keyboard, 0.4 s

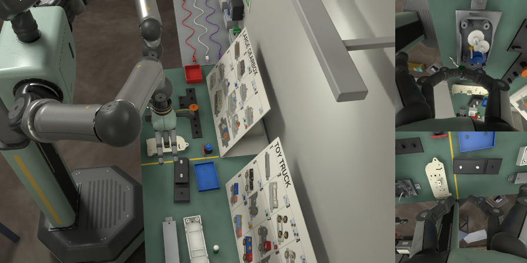R -108 1076 787, 1 100 -3, 12 -3 -99, 24, tips 0 -21 145, 23 102 129, 0 20 146, -23 103 129. L -179 1187 1040, -6 97 -22, 99 8 7, 1, tips 0 11 129, 23 -97 133, 0 -7 130, -23 -100 132. Base. Camera 1251, 0 80 60, 100 0 0

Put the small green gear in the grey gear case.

R> x1 L> f1 s2 i1 l1 x1
